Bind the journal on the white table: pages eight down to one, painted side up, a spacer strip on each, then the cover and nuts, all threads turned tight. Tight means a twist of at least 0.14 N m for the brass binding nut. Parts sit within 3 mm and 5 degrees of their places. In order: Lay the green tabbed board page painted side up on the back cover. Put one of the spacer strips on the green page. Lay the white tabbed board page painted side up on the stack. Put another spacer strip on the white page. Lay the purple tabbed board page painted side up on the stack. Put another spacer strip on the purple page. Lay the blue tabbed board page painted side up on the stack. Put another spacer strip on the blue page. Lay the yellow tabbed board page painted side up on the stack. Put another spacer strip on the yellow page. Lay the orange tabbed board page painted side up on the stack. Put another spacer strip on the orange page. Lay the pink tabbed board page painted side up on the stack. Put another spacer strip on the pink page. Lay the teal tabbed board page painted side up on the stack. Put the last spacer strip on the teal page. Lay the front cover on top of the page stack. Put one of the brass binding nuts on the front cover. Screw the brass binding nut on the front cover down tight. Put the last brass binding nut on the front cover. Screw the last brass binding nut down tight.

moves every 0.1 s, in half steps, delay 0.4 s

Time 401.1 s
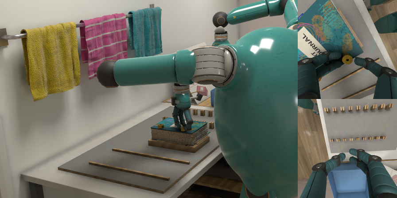C515 R575608740500600500415500553009t500487645i512513647m488512646e648537725 L524641651500600500543500410029t500525629i512478631m488479631e464574606

L500500500502382501500
L500500500500380500500
L500500500499380502500
L502500501499382502500
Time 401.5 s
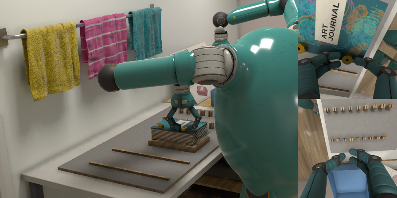C515 R575608740500600500415500553009t500487645i512513647m488512646e648537725 L524641651500600500597500476028t500523629i512478630m488478631e465577606

L502500501499382502500
L500500500499382502500e500514500
L500500500501382502500
L500500500501380502500
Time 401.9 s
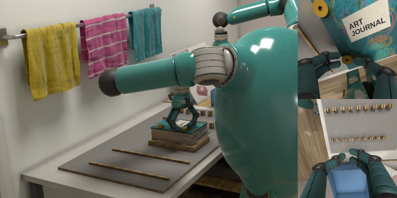C515 R575608740500600499415500553009t500487645i512513647m488512646e647537725 L524641651500600500573500569028t500523629i512478630m488478631e465582605

L500500500500382500500
L500502500500382500500
L499500502499380502500
L500500500499380502500
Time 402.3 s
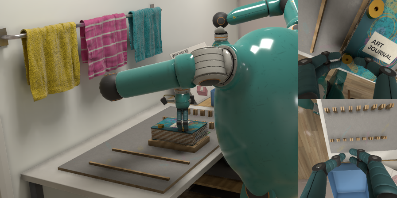C515 R575608740500600499415500553009t500487645i512513647m488512646e648537725 L524641651499600500493500600028t500523629i512478630m488478631e466586605

L502500501502382501500
L502500501502382501500e505518497
L500500500499380502500
L500500500499390502500
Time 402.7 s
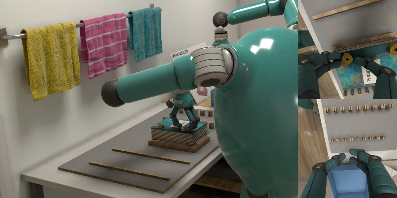C515 R575608740500600499415500553009t500487645i512513647m488512646e648537725 L524641651500600500418500557028t500523629i512478630m488478631e467591604

L500500500500430500500
hold
L500500500500496500500
hold
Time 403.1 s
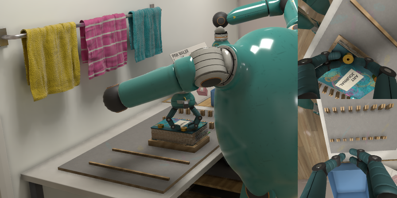C515 R575608740500600499415500553009t500487645i512513647m488512646e648538725 L524641651500600500401500485028t500523629i512478630m488478631e468594603

Lt500496500i500504500m500504500
L499500498t500489500i500511500m500511500
L497500497t500498499i500501499m500502499
L497500497t500498498i500502499m500502498
Lt500497496i500501497m500501497
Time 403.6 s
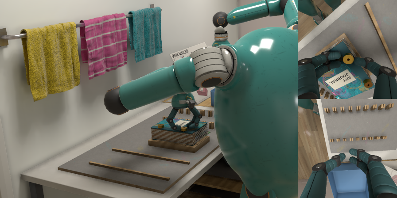C515 R575608740500600499415500553009t500487645i512513647m488512646e648537725 L524641651500600500406500465028t500523629i512478630m488478631e468596603

Lt500493497i500505498m500505498
L500500500500508500500
L500500500500546500500t500496499i500503500
L500502500500588500500t500495498i500504499
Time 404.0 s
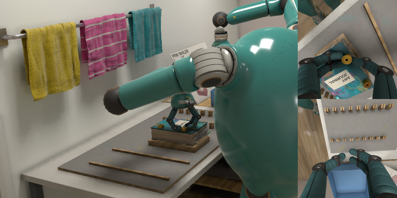C515 R575608740500600499415500553009t500487645i512513647m488512646e648537725 L523641651500600500406500465018t500518628i512482629m488483629e468596602

L500502500499608498500m500505498
L501502498499610498500
L501502498500612500500
L501502498500614500500
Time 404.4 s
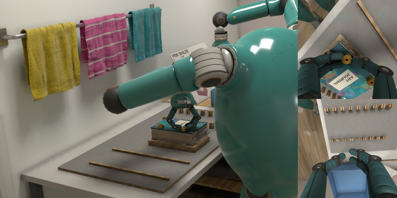C515 R575608740500600499415500553009t500487645i512513647m488512646e648537725 L523640651500600500401500488016t500517628i512484629m488484629e468595602

L501502498498612499500e493474502
L499504498499612498500
L499502496501612498500
L499502496500612500500t500493497i500505498m500506497
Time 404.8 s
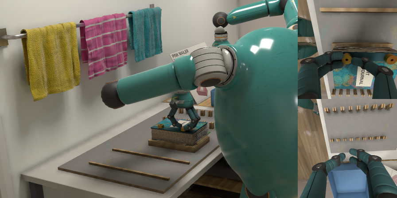C515 R575608740500600499415500553009t500487645i512513647m488512646e648538725 L524640651500600500431500572015t500517628i512484629m488484630e466589603

L499504498500614500500
L499504498498614499500
L497502497498612499500
L497504497501612498500
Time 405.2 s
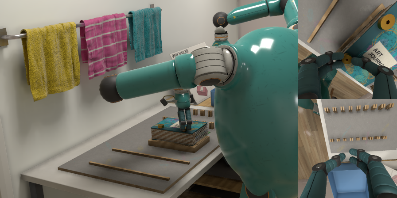C515 R575608740500600499415500553009t500487645i512513647m488512646e648537725 L524640651500600500507500600015t500517628i512485629m488484630e465585604

L497504497501612498500e496478501
L497504497500612500500
L497504497498612499500
L495504496498612499500
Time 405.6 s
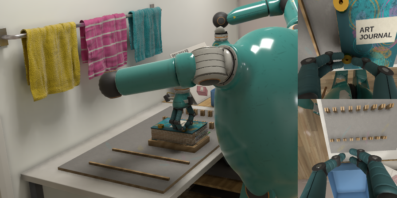C515 R575608740500600499415500553009t500487645i512513647m488512646e648537725 L524640651500600500572500569015t500517628i512485629m488484630e465582605

L495504496500612500500
L495504496500612500500
L494504498500610500500
L494504498500610500500
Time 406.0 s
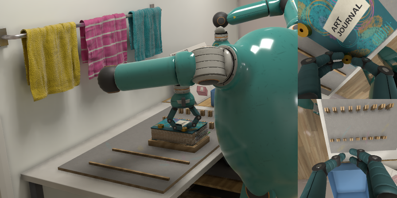C515 R575608740500600499415500553009t500487645i512513647m488512646e648537725 L524641651500600500600500493015t500517628i512485629m488485630e465578605

L494504498500612500500
L494504498498614499500e499480502
L496504499498612499500
L496504499501612498500
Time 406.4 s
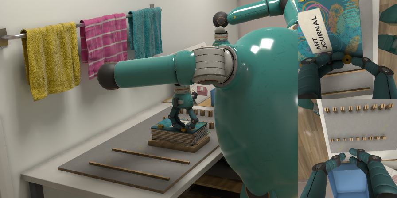C515 R575608740500600499415500553009t500487645i512513647m488512646e648537725 L524641651500600500554500416015t500517628i512485629m488485630e464575606

L496504499501612498500
L496504499500604500500
L498504499500566500500
L498504499498526499500
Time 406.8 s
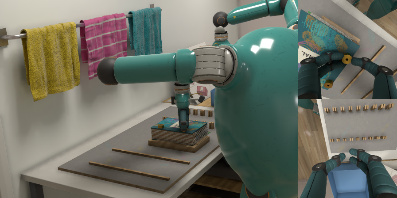C515 R575608740500600499415500553009t500487645i512513647m488512646e648537725 L524641651500600500483500401015t500517628i512484629m488485630e464572607

hold
hold
L500504500500486500500t500495498i500504498m500505498
L501504502500470500500t500498499i500502499m500502499
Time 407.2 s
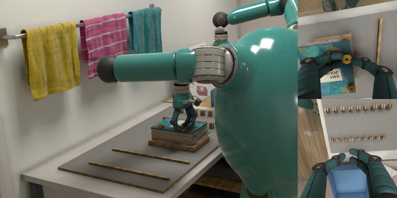C515 R575608740500600499415500553009t500487645i512513647m488512646e648537725 L524641651500600501430500428015t500516628i512484630m488484630e464570607

L501504502499434502500t500501500i500499500m500499500
L501504502499400502500t500502500i500497500m500497500
L501502502501382502500t500504500i500496500m500496500e500510500
L501502502501378502500t500504500i500495500m500495500
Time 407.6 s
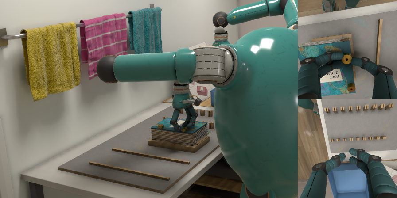C515 R575608740500600499415500553009t500487645i512513647m488512646e648537725 L524641651500600500437500422015t500516628i512484629m488485630e464570607

L501502502500378500500t500503500i500497500
L500500500500380500500t500503500
L498498499499380502500t500502501i500499501m500498501
L500500500499380502500i500499501
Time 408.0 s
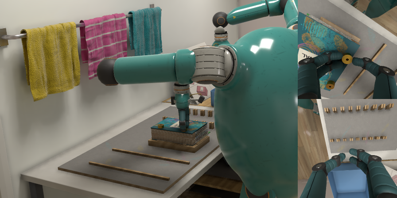C515 R575608740500600499415500553009t500487645i512513647m488512646e648537725 L524641651500600500500500400021t500520628i512481629m488482630e464572607

L500502500499382502500
L500502500499382502500e501512498
L502500501501382502500
L502500501501380502500
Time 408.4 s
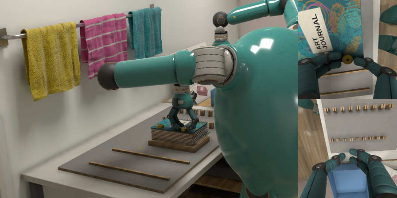C515 R575608740500600500415500553009t500487645i512513647m488512646e648537725 L524641651500600500584500447027t500523629i512479630m488479630e465577606

L500500500500380500500
L500500500500380500500
L500500500499382502500
L500500500499382502500
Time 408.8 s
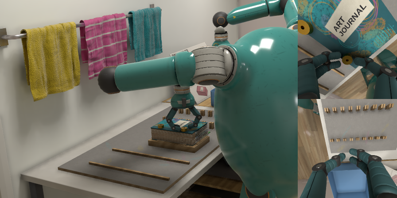C515 R575608740500600499415500553009t500487645i512513647m488512646e648537725 L524641651500600500598500520028t500523629i512478630m488478630e465579606

L500500500499380502500e502514499
L500500500499380502500
L502500501499382502500
L502502501499382502500
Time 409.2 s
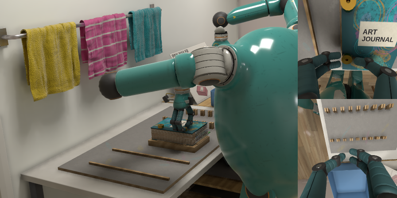C515 R575608740500600499415500553009t500487645i512513647m488512646e648537725 L524641651500600500536500593028t500523629i512478630m488478630e465584605

L499500502501382502500
L500500500502380501500
L500500500500380500500
L500502500499380502500
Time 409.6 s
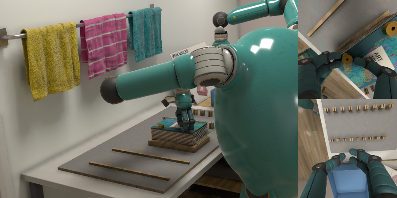C515 R575608740500600499415500553009t500487645i512513647m488512646e648537725 L524641651500600500451500587028t500523629i512478630m488478630e466588604

L500500500499382502500e506518500
L502500501500388500500
L500500500500428500500
L500500500
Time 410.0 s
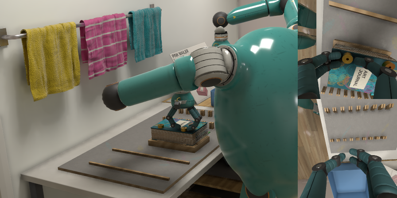C515 R575608740500600499415500553009t500487645i512513647m488512646e648537725 L524641651500600500401500517028t500523629i512478630m488478630e468594603

hold
hold
L499500498500500500500t500495500i500504500m500504500
L497500495i500505500m500505500
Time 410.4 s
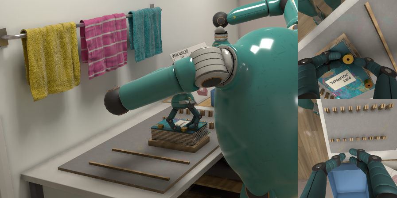C515 R575608740500600499415500553009t500487645i512513647m488512646e648537725 L524641651500600500407500464028t500523629i512478630m488478630e469596603

Lt500495500
Lt500497500i500505500m500505500
Li500505500m500505500
L500500500500508500500t500503500i500505500m500505500
L500500500500548500500i500505500m500502500
